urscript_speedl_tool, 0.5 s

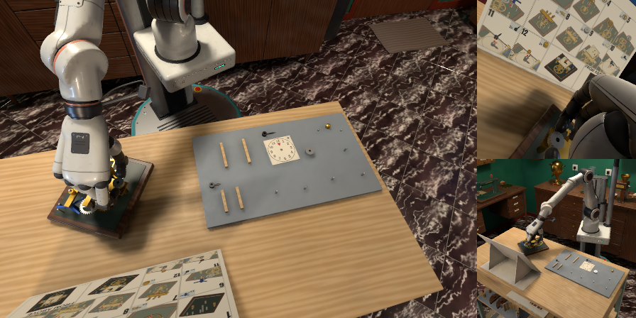R -264 595 251, 0 100 0, -4 0 -100, 14, tips 26 41 155, 25 89 156, 9 63 102, -14 59 90, -31 58 82. Base. Camera 661, 4 87 49, 100 -5 0

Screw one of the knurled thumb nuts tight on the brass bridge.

speedl(in_tool([0.000, 0.000, 0.000, 0.00, 0.00, 0.00]), a=5)
rq_move(252)
set_thumb([-0.028, 0.020, -0.001])
set_index([0.026, -0.018, 0.000])
set_middle([0.000, 0.000, 0.000])
set_ring([0.000, 0.000, 0.000])
set_little([0.000, 0.000, 0.000])
set_base([0.000, 0.000, 0.000])
